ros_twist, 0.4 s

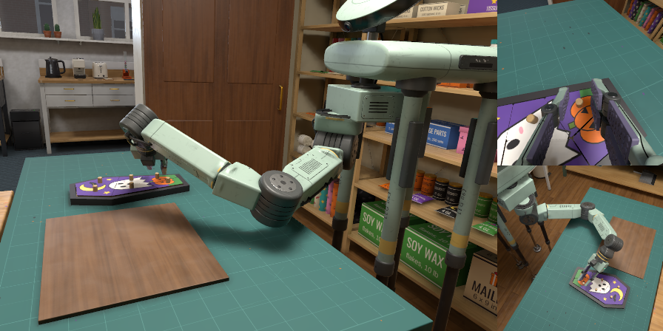R 729 -115 67, -13 -76 -64, -99 17 0, 31. Base. Camera 710 969 393, -22 -93 -29, -98 22 5

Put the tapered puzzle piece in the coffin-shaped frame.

twist: {linear: {x: -0.059, y: 0.079, z: 0.152}, angular: {x: 0.00, y: 0.00, z: 0.46}}
gripper: {position: 0.070}
cmd_vel: {linear: {x: 0.000, y: 0.000}, angular: {z: 0.000}}
